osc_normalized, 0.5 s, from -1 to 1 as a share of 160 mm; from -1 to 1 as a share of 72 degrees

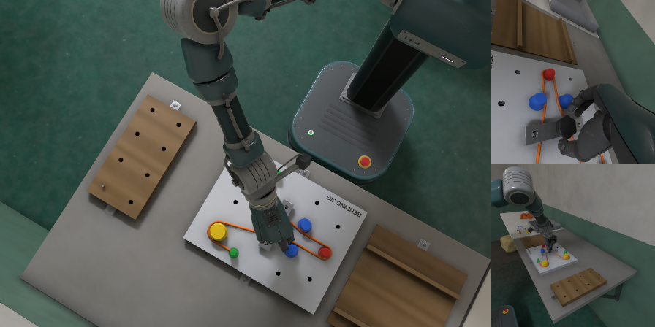R 532 -71 75, 1 0 -100, 59 80 1, 45, tips 15 17 125, 23 77 126, 6 77 125, -10 40 66, -21 39 60. Base. Camera 622 -97 1184, -16 -9 -98, -49 87 0

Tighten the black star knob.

[-0.001, -0.013, -0.011, 0.001, -0.004, 0.160, 0.06, 0.000, 0.000, 0.000, 0.000, 0.000, 0.000, 0.000, 0.000, 0.000, 0.000, 0.000, 0.000, 0.000, 0.000, 0.000, 0.000, 0.000, 0.000]
